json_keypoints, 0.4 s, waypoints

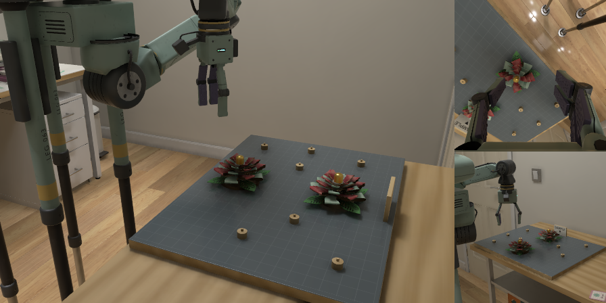R 487 4 191, 0 0 -100, -71 70 0, 80. Base. Camera 874 -784 449, -38 84 -39, 91 41 0
{"arm": {"points": [486.5, 3.6, 311.4, 522.4, -31.5, 191.4, 450.7, 38.9, 191.4]}, "base": [0.0, 0.0, 0.000]}

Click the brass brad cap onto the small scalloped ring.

{"done": true}
